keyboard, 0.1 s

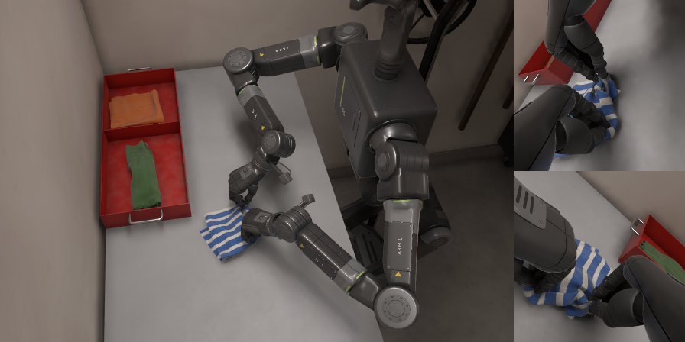R -36 1191 815, -2 100 -8, -94 -5 -35, 0, tips 15 42 124, 22 52 126, 3 48 124, -12 47 122, -28 49 109. L 5 1217 732, -7 100 6, 79 9 -61, 0, tips 14 -49 122, 22 -56 127, 4 -49 124, -13 -47 122, -28 -49 109. Base. Camera 1234, 0 79 62, 100 0 0

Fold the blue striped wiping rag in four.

R> r1 w1 L> r4
